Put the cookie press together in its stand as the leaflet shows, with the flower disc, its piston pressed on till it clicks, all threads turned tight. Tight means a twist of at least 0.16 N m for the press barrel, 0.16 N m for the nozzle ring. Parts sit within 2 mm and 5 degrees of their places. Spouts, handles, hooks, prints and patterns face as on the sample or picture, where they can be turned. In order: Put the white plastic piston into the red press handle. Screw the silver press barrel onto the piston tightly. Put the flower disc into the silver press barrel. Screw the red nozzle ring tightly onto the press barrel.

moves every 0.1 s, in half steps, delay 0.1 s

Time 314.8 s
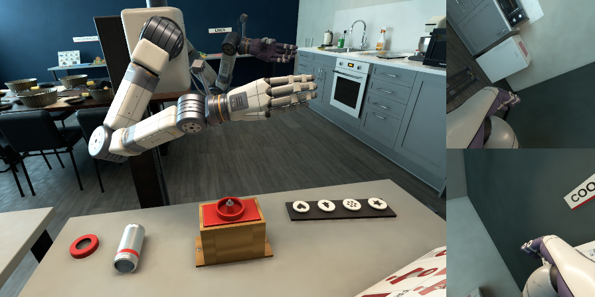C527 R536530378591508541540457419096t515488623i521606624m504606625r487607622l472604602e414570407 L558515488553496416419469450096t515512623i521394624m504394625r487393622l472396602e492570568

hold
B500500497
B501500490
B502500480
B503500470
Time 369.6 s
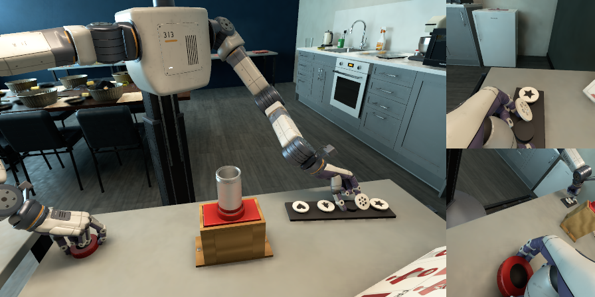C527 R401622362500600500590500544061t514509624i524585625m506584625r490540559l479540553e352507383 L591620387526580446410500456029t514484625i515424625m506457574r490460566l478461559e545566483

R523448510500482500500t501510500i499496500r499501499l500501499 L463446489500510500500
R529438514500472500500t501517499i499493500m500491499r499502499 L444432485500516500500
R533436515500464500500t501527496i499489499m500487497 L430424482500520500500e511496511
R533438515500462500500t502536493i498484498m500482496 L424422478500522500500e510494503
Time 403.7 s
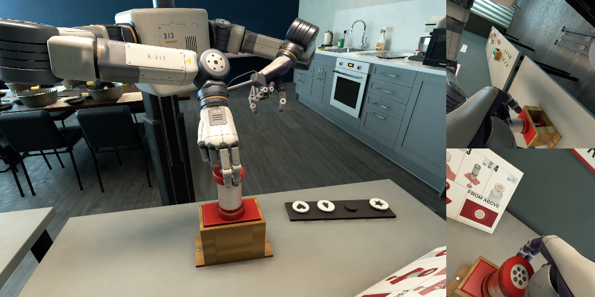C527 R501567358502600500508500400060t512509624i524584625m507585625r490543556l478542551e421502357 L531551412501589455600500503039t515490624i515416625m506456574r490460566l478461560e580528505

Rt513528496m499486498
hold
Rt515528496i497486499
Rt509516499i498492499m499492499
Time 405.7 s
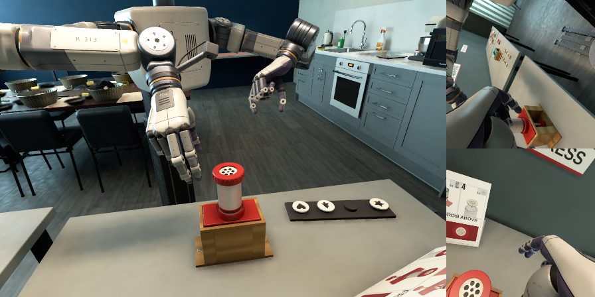C527 R483553347527596500501500400090t515494624i524599625m507600625r490541566l479540559e391498360 L531551412501589455600500503039t515490624i515416625m506456574r490460566l478461560e580527505

R443490469500500476500
R464494479501500486500
R485498491499500494500
R498500498500500498500
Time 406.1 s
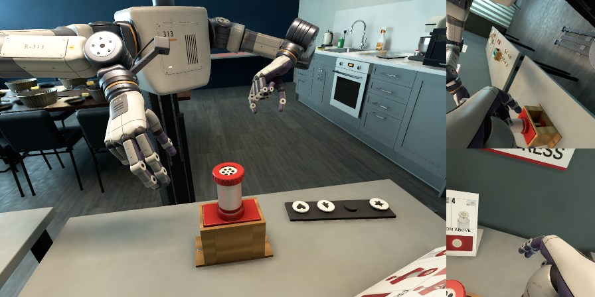C527 R473550341542591501502500400090t515494624i524599625m507600625r490541566l478539560e370501369 L531551412501589455600500503039t515490624i515416625m506456574r490460566l478461560e580527505

R502502500
hold
hold
hold
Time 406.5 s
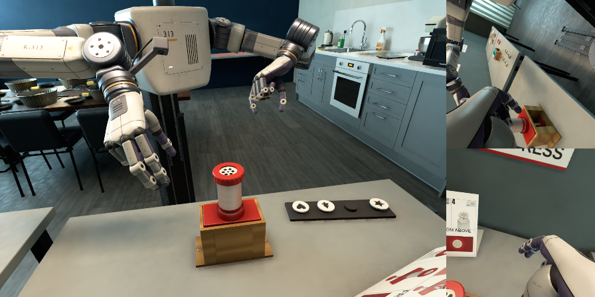C527 R473551341542591500502500400090t515494624i524599625m507600625r490541566l478539560e369501369 L531551412501589455600500503039t515490624i515416625m506456574r490460566l478461560e580527505

hold
hold
hold
hold
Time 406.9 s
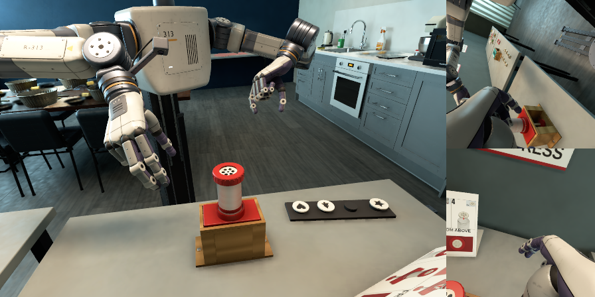C527 R473551341542591500502500400090t515494624i524599625m507600625r490541566l478539560e369501369 L531551412501589455600500503039t515490624i515416625m506456574r490460566l478461560e580527505

hold
hold
hold
hold
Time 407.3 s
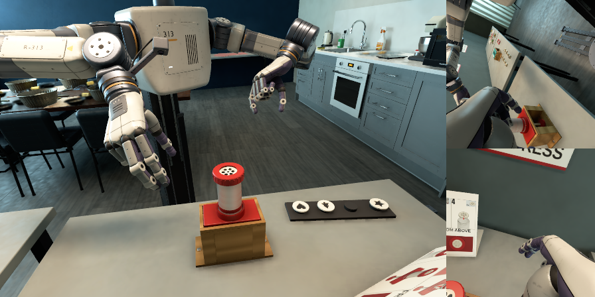C527 R473551341542591500502500400090t515494624i524599625m507600625r490541566l478539560e369501369 L531551412501589455600500503039t515490624i515416625m506456574r490460566l478461560e580527505

done
